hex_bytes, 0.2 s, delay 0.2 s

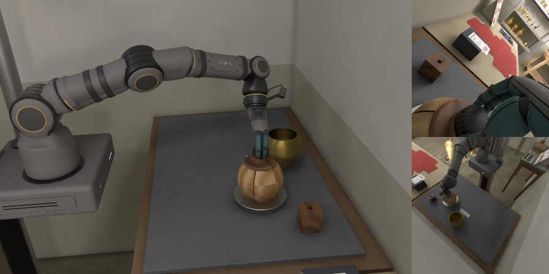R 119 522 916, 0 100 0, -6 0 -100, 37, tips 13 12 105, 19 61 106, 3 62 105. Base. Camera 694, -2 46 89, 100 5 0

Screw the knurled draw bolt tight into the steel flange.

8068027F68018017C76477F97C07FF80085D7FF80184B7FF800800800
